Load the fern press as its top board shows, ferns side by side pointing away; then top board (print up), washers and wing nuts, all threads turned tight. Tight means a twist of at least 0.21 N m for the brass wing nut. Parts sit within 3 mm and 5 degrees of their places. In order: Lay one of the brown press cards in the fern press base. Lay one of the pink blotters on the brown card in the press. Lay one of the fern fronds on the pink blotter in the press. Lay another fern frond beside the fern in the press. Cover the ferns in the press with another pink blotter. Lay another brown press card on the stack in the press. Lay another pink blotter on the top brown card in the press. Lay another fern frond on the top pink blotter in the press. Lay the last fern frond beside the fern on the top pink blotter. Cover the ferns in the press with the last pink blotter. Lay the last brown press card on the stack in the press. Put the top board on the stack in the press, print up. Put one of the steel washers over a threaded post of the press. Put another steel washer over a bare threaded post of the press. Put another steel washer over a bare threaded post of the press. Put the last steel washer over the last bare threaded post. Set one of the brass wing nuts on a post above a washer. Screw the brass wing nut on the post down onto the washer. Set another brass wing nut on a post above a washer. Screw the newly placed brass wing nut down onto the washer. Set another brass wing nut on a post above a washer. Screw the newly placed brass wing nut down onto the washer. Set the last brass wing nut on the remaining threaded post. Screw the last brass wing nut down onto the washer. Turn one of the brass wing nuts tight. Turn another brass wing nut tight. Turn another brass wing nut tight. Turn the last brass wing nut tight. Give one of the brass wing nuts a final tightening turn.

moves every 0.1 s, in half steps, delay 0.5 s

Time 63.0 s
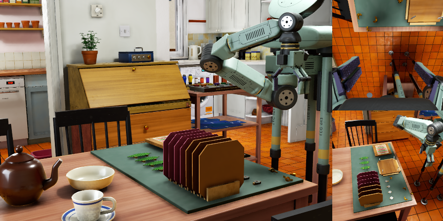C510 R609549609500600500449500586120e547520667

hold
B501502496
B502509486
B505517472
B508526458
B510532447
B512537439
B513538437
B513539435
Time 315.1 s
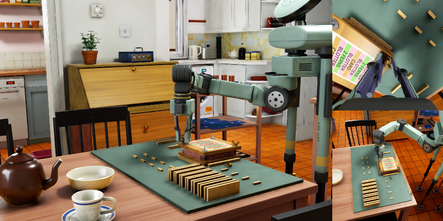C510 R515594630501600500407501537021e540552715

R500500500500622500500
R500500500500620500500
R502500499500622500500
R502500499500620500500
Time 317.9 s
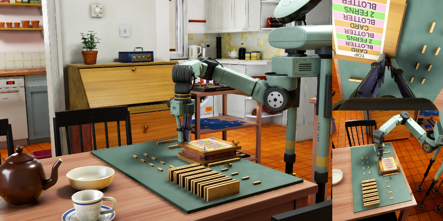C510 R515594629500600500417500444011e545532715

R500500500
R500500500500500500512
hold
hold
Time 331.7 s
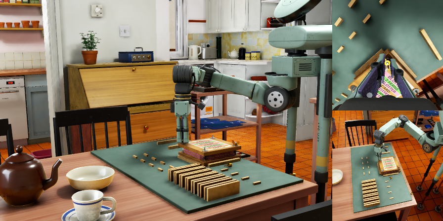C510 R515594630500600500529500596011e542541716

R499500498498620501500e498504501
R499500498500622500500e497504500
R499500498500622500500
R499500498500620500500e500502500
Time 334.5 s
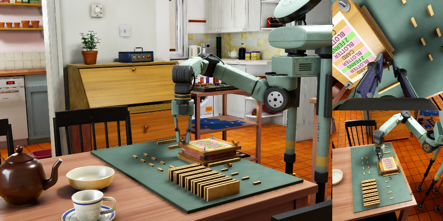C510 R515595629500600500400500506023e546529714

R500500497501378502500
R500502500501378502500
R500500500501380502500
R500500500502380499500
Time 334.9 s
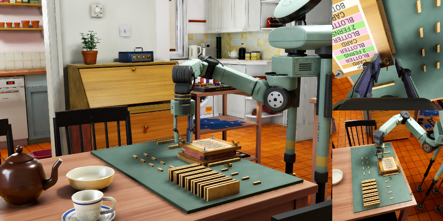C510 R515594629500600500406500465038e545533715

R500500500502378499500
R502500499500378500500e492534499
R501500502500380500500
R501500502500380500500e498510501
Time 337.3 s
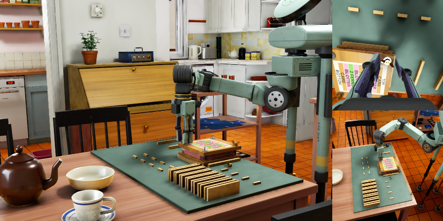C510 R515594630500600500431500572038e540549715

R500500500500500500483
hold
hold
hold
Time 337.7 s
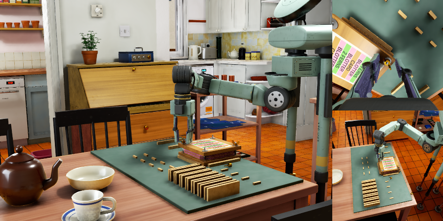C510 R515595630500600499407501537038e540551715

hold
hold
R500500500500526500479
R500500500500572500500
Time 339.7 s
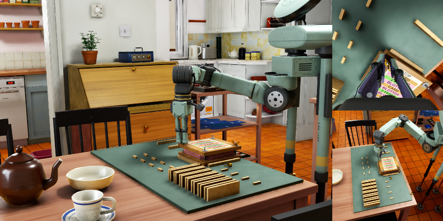C510 R515595630500600500545500589011e542541716

R500500500498540501500
R500500500498542501500
R500500500498542501500
R500500500498542501500
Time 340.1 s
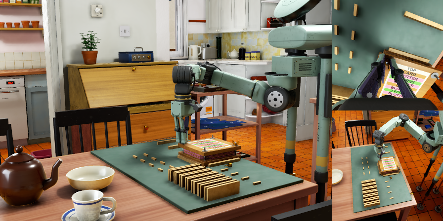C510 R515595630500600500569500573011e543539716

R500500500500540503500
R500500500500542503500
R500500500498542501500
R500500500500542500500
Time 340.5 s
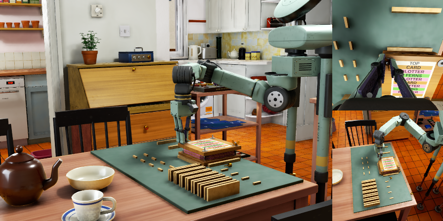C510 R516595630500600500586500550011e544537715

R500500500501542502500e502496499
R500500500500542503500e497512502
R500500500500542503500
R500500500501542502500
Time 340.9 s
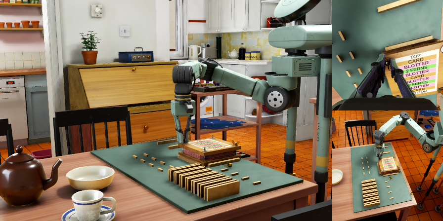C510 R516595630500600500597500525011e544534715

R500500500501558502500
R500500500501590502500e499502498
R500500500500488500500e498504501
hold
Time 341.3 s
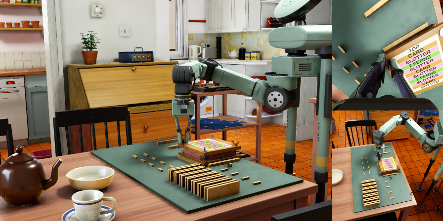C510 R516595630500600500600500496011e544534715

hold
hold
hold
R500500500500498500519
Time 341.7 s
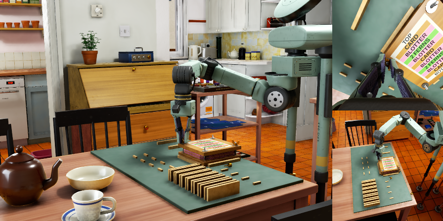C510 R516595629501600500589499455011e545533715

hold
hold
hold
hold
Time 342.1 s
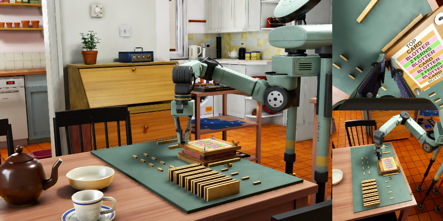C510 R516595629501600500598499480011e544533715

hold
hold
hold
R500484500
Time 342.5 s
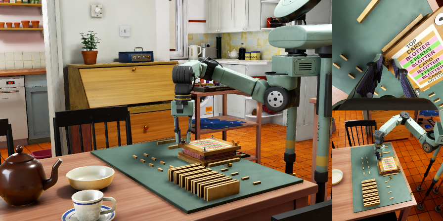C510 R516595629501600500598499481029e544534715

R500468500
R502460496
R509462491500498500500
R516468484502486499500
R523474477502470499497
R528484470503446498497
R534492464503428498500
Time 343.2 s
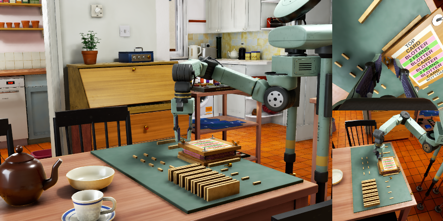C510 R515592629500600500598500481030e545532715

R537498459504412495500
R541500457504402495500
R541500457503398493500
R543500457501396492497
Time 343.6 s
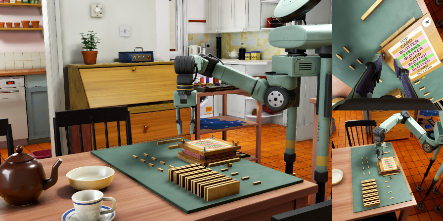C510 R518585627501600501600499491028e545530712

R543502457503398490500
R544502455503398490500e480514443
R542500456502398489500e486500446
R541500457501398487497e494484450
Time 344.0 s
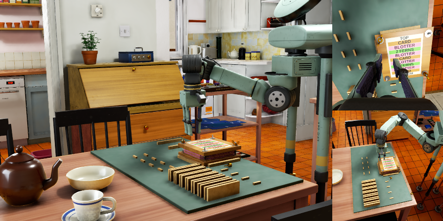C510 R526584619502600504588496547027e540533705

R541500457501398487500e492494447
R542500456498398487500e491504443
R542500456499398484500e495496445
R542502458499402484500e495502445
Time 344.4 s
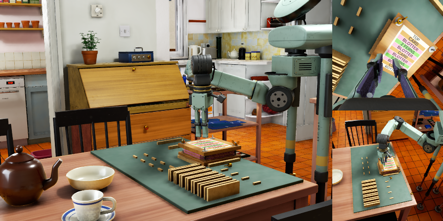C510 R535584610504600508534491594024e535537694

R538510461498412487500e498500448
R534524464498426487497e499500457
R523544474499452491500
R517564483499476496500
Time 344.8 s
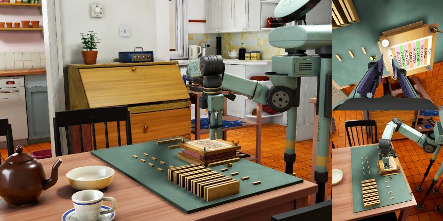C510 R543584601506599512463491592021e533536683

R511578488499490498500
R509576489
R505548494
hold
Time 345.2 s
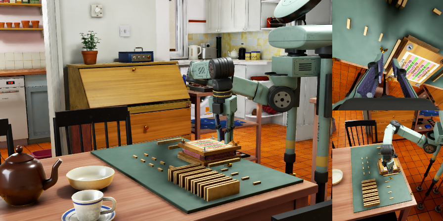C510 R551586593507599515416498554021e533536673

R500500500
hold
hold
hold
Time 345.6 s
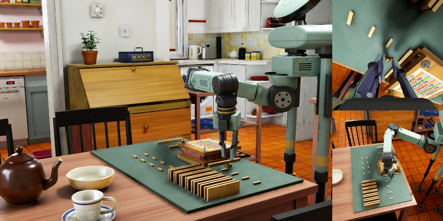C510 R554600590508598516410500543020e531543669

hold
hold
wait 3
R500506500500502500500
R498512501
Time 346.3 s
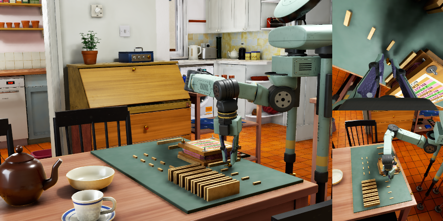C510 R554603590508598516410500543018e531544669

R498516501500502500500
R500516500500502500500
R500516500
R500514500
R500510500
R500508500
hold
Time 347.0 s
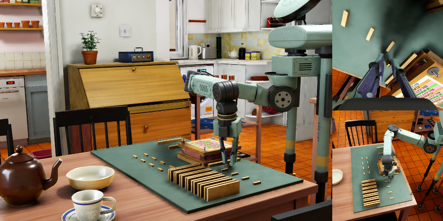C510 R554605590508598516410500544018e531545669

R500502500
hold
R500500500500500500489
hold
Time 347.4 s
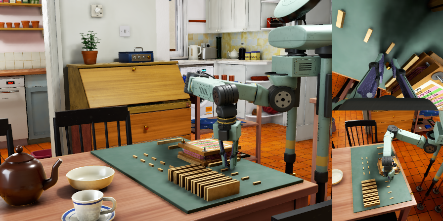C510 R554607590508598516411500545018e531546669

hold
hold
hold
hold
hold
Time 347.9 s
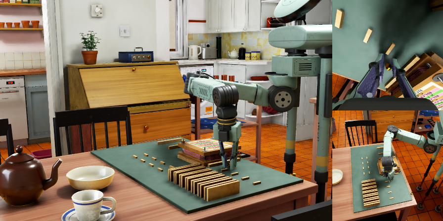C510 R554608590508598516411500545018e531547669

hold
R500472500498502501500
R500446503498508501500
R497440510497530502500
R493456515495556503500
R491470521493580505500e510466559
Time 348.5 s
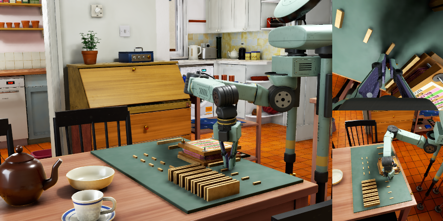C510 R554608590508598516411500545008e531547669

R488476525491600504500e515462573
R486480529490608500500
R486482532491612494500
R486482532491612491500
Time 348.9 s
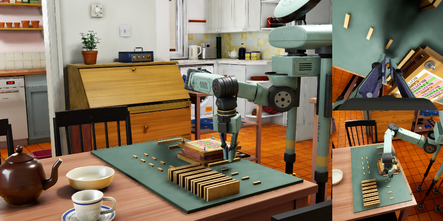C510 R554600591508599513415500553008e531542671

R487482531494612487500e520500577
R486482529495610482500e518510575
R486484529494608477500
R486484529494608475500
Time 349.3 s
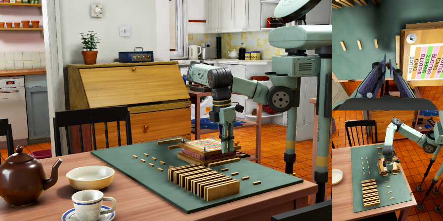C510 R552594595511599501464503593008e534535685

R487484531497606471500
R486486532496606466500e536504572
R486488532495602462500e533522572
R486490532495602457500e539518570
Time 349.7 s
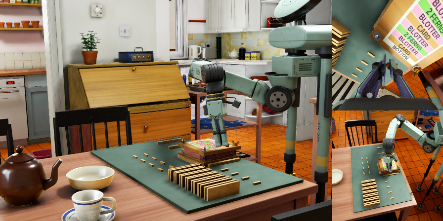C510 R549591602514598486541507591008e538534701

R486492532497598453500e548500564
R486494532495596447500
R486496532494594443500
R486498532496590439500
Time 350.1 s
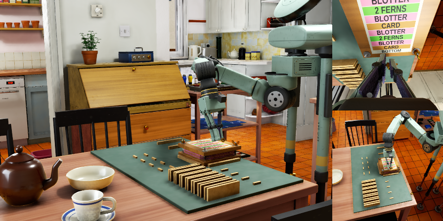C510 R546588608517594471592495538008e545532716

R484500533497588436500
R484502533496582432500
R484504536495580427500
R484504533495574427500
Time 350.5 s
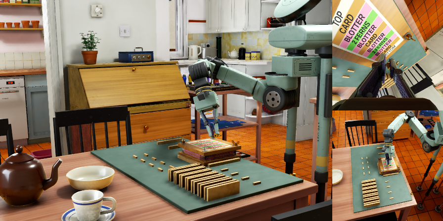C510 R543586614520587455589464471008e554534730

R484504533496570425500
R485506535496566417500
R484506536496562415500
R485506535497556412500
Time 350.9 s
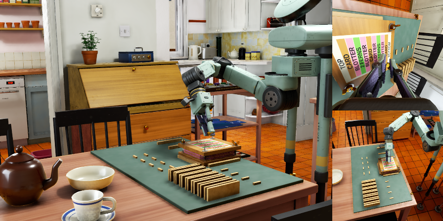C510 R540586621523575438532434432008e565535740

R485506535498552411500
R486510529498542421500
R491512521498530438500
R494514512498516462500
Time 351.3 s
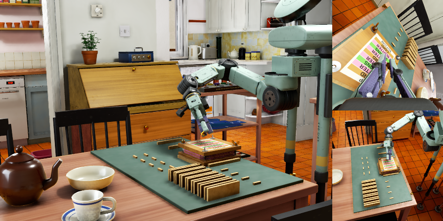C510 R536587628525560424459435436008e574537747

R497514507
R501510502500500497500
hold
hold
